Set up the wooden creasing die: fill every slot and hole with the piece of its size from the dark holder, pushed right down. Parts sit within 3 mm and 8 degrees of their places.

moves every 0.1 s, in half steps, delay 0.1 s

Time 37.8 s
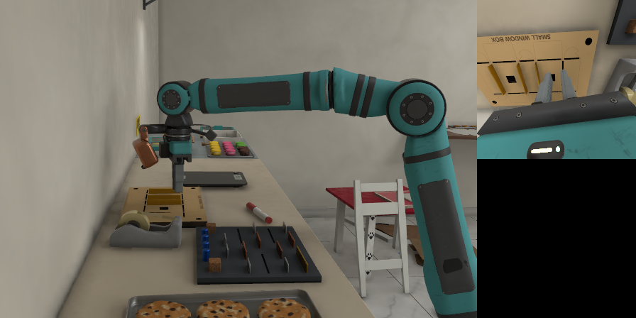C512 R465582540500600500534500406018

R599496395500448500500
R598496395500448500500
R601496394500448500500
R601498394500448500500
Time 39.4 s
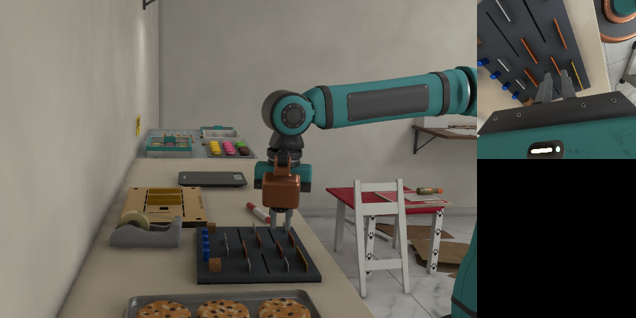C512 R525582475499600501600501490018

R555520444498466498500
R534526466498478498500
R515522483
hold
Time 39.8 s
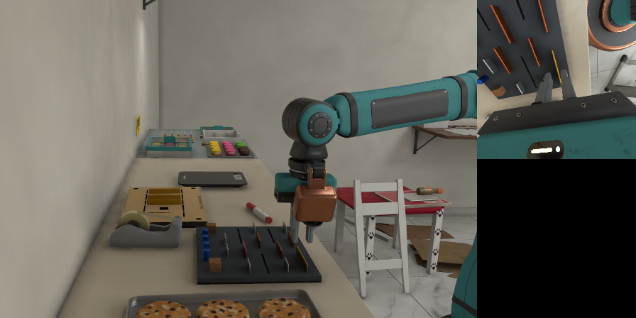C512 R533585467500600500600500508018

hold
R502500500
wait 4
R502500502
hold
hold
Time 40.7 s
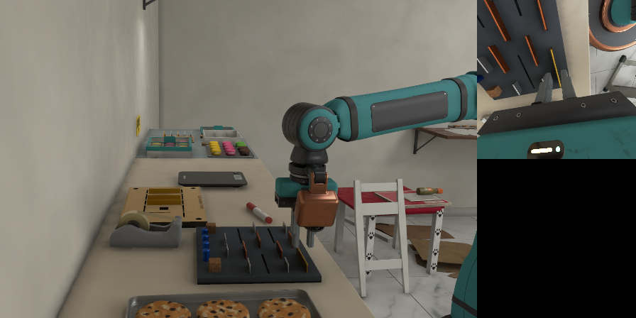C512 R533587466500600500600500509018

R500512504
R500526504
R500536504
R502536502
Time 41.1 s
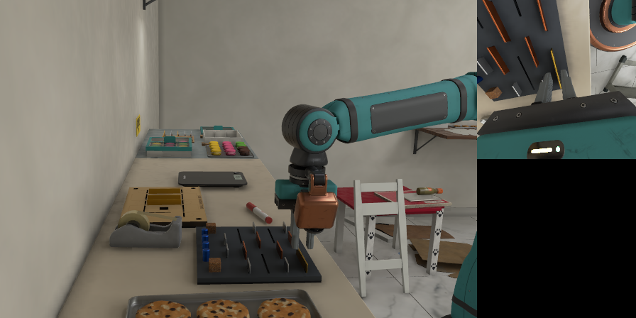C512 R533589467500600500600500509018

R502528502
R502518500
R502510500
hold
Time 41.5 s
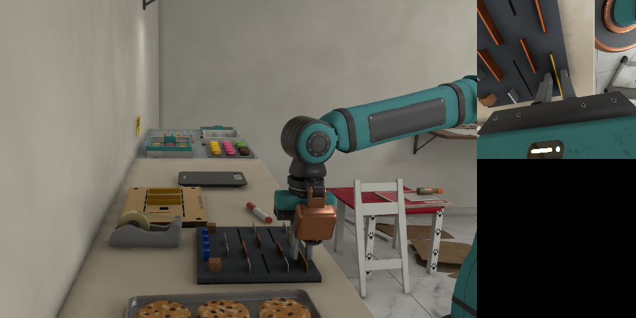C512 R533594467500600500600500509018

hold
R502498500500500500482
hold
hold
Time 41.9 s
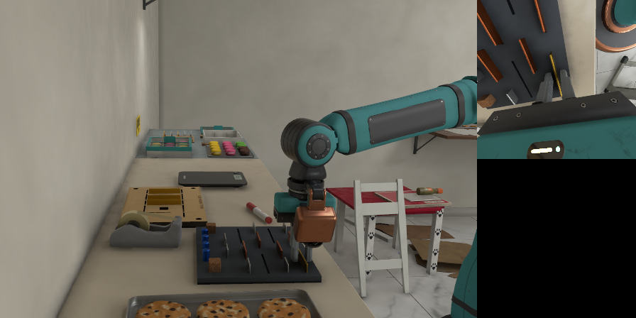C512 R533594467500600500600500509006

hold
R500496502
R502486502
R500472502
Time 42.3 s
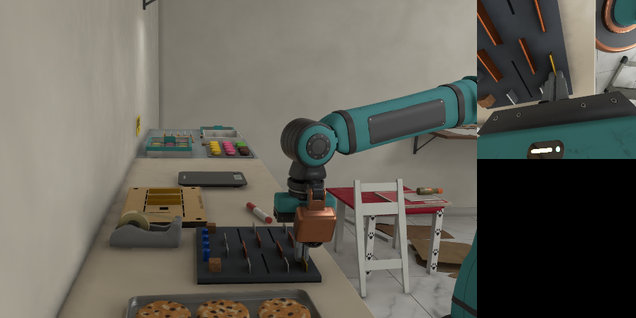C512 R533594467500600500600500509002

R498446504500502502500
R491426511500504502500
R469422529500516502500
R443436551500530500500
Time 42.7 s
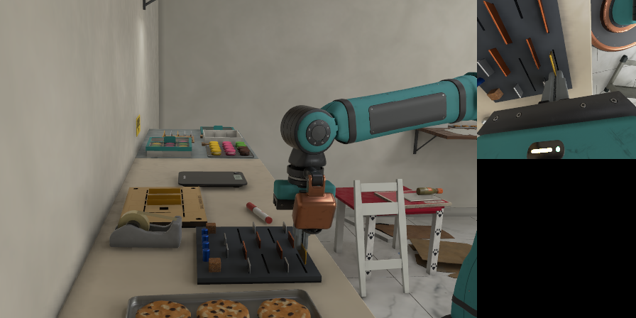C512 R532587468500600500600500508002

R423458571500542500500
R410476582502550500500
R407488587502552500500
R404494588502554500500
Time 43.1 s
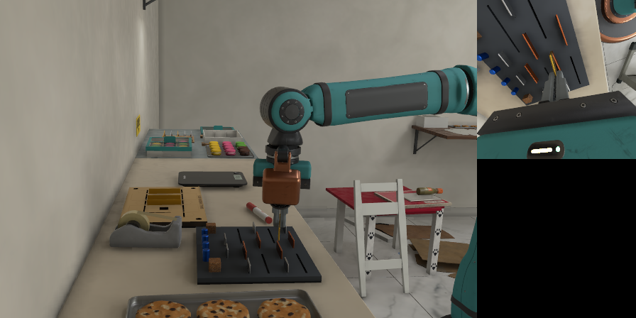C512 R521580478500600500599500486002

R404498590500554500500
R405498590500554502500
R405498590501552502500
R405498589503552501500
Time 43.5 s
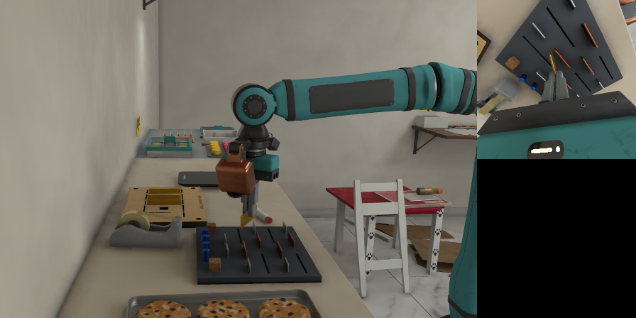C512 R506580491500600499591499459002

R403498588503552501500
R404498589501554502500
R404498587501554502500
R404498589501554502500
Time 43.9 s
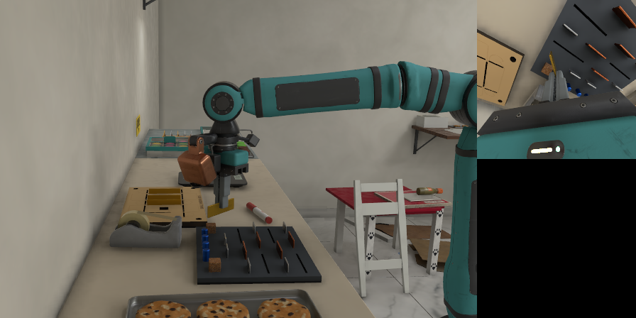C512 R490580505500600500576500435002

R404498588501552501500
R405498587501552501500
R407498586502552501500
R407498586500552500500
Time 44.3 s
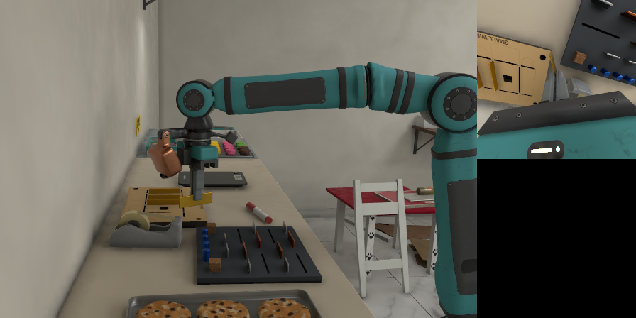C512 R475580518500600500555500416002

R410500584500552500500
R414504580500552500500
R428514567502548501500
R444522553502542501500
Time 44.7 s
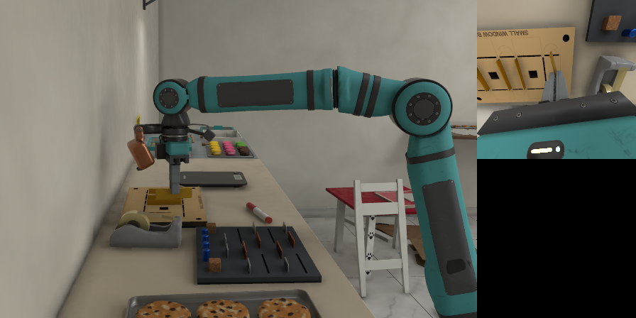C512 R461581531500600499529499404002

R465528532502528501500
R483526515
R495520505
R502510500500502502500
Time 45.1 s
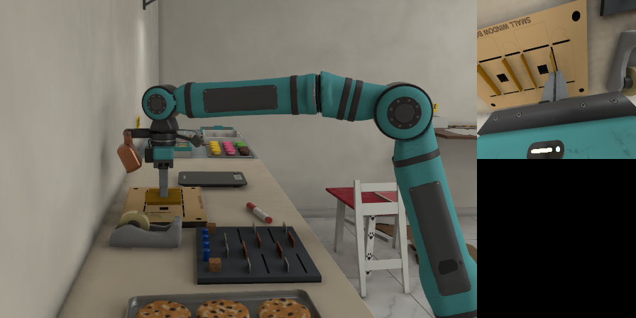C512 R455585537500600500514500401002

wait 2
R502496500
hold
R502498500
R504506499
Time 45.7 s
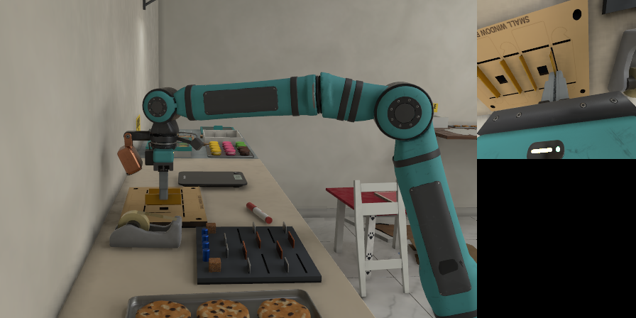C512 R455586537500600500514500401002

R504514499
R504522499
R504526499
R504530499
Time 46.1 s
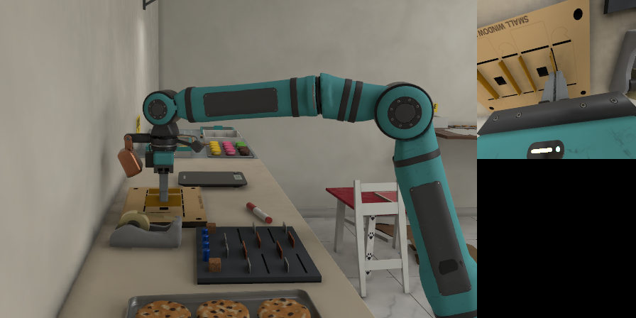C512 R455588537499600500514500401002

R504530499
R502530500
R502530500
R502536500
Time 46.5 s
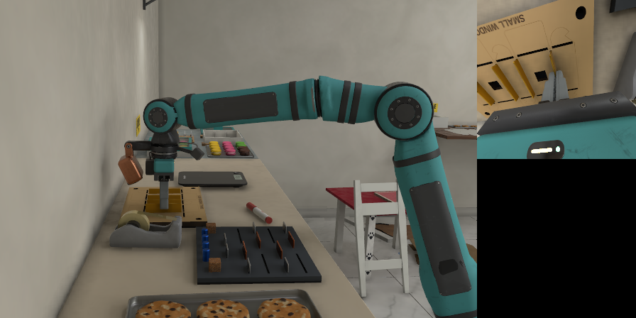C512 R455592537499600500514500401002

R502540500
R502538500
R502530498
R502510498
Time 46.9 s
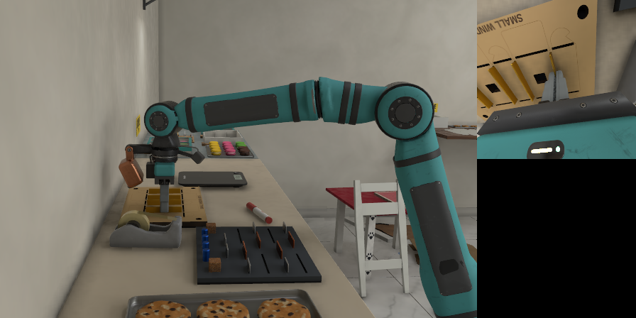C512 R455595537499600500514500401002

R502494498
R502490498
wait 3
R502490500500500498516
hold
hold
